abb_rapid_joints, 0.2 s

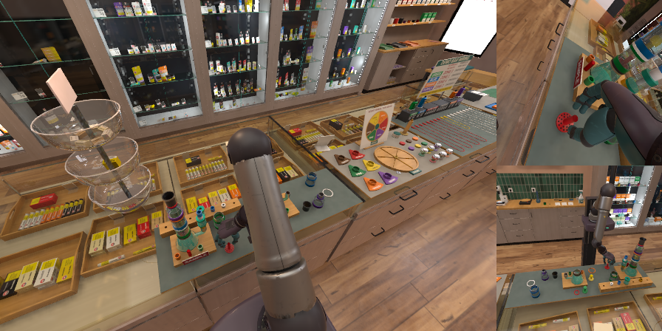R joints 6 53 -9 114 -101 -46 20, 428 27 55, 0 0 -100, 26 97 0, 29, tips 15 25 125, 24 69 125, 7 69 125, -10 40 66, -22 39 59. Torso joints 932. Base. Camera 20 119 865, 68 -31 -66, -41 -91 0
MoveAbsJ [5.8,52.8,-9.3,113.7,-100.9,-45.6,20.1], vmax, fine, tool0;
g_MoveTo 28.5;
Set_thumb [14.9,25.1,124.6];
Set_index [23.8,68.5,125.5];
Set_middle [6.5,68.7,125.0];
Set_ring [-10.4,40.0,65.9];
Set_little [-21.5,39.3,59.3];
Set_torso [931.9];
Set_base [0.0,0.0,0.0];

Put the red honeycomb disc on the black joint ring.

MoveAbsJ [6.5,55.0,-8.5,112.9,-99.3,-44.8,17.9], vmax, fine, tool0;
g_MoveTo 19.2;
Set_thumb [14.9,30.2,124.5];
Set_index [23.7,64.2,125.4];
Set_middle [6.5,65.3,124.9];
Set_ring [-10.5,40.0,66.1];
Set_little [-21.3,39.3,59.3];
Set_torso [933.1];
Set_base [-0.1,0.0,0.0];
